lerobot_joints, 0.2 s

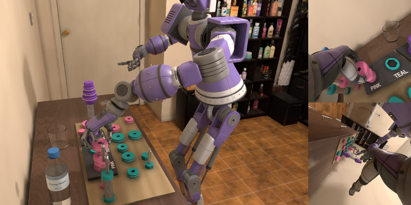R joints -42 56 38 107 -21 59 -14, 329 -352 204, 94 30 -15, -30 95 0, 96, tips 15 -12 123, 21 106 124, 4 106 125, -13 107 122. L joints 107 57 -111 90 57 -40 54, 578 302 132, 0 0 -100, -100 -1 0, 49, tips 16 -13 125, 25 -76 125, 6 -78 126, -10 -42 56. Torso joints 486. Base. Camera 666 1133 677, -30 -85 -42, -95 32 3
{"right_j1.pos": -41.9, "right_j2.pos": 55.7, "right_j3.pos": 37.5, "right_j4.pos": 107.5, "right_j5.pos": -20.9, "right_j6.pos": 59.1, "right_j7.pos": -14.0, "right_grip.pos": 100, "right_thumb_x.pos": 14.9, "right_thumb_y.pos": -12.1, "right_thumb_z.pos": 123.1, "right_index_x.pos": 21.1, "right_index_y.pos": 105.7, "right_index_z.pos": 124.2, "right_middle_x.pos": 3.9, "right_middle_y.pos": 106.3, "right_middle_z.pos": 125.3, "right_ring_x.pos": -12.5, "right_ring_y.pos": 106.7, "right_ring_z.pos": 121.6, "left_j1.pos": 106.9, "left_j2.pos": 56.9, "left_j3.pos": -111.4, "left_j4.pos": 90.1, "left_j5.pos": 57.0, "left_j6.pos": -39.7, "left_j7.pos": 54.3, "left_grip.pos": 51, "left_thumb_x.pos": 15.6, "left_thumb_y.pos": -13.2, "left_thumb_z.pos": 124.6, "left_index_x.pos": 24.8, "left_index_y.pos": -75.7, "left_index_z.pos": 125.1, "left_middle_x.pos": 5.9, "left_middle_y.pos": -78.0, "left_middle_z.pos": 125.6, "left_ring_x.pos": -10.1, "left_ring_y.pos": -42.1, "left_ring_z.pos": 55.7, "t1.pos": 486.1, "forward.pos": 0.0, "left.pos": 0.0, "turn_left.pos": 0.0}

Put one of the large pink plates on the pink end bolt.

{"right_j1.pos": -41.8, "right_j2.pos": 55.7, "right_j3.pos": 37.5, "right_j4.pos": 107.4, "right_j5.pos": -20.9, "right_j6.pos": 59.2, "right_j7.pos": -14.1, "right_grip.pos": 100, "right_thumb_x.pos": 14.9, "right_thumb_y.pos": -12.0, "right_thumb_z.pos": 123.1, "right_index_x.pos": 21.1, "right_index_y.pos": 105.6, "right_index_z.pos": 124.3, "right_middle_x.pos": 3.9, "right_middle_y.pos": 106.3, "right_middle_z.pos": 125.3, "right_ring_x.pos": -12.6, "right_ring_y.pos": 106.7, "right_ring_z.pos": 121.6, "left_j1.pos": 105.9, "left_j2.pos": 56.6, "left_j3.pos": -111.3, "left_j4.pos": 89.5, "left_j5.pos": 56.2, "left_j6.pos": -39.0, "left_j7.pos": 54.7, "left_grip.pos": 35, "left_thumb_x.pos": 17.7, "left_thumb_y.pos": -44.3, "left_thumb_z.pos": 117.4, "left_index_x.pos": 22.8, "left_index_y.pos": -60.6, "left_index_z.pos": 122.1, "left_middle_x.pos": 5.7, "left_middle_y.pos": -61.5, "left_middle_z.pos": 121.1, "left_ring_x.pos": -10.0, "left_ring_y.pos": -41.7, "left_ring_z.pos": 56.4, "t1.pos": 486.2, "forward.pos": 0.0, "left.pos": 0.0, "turn_left.pos": 0.0}
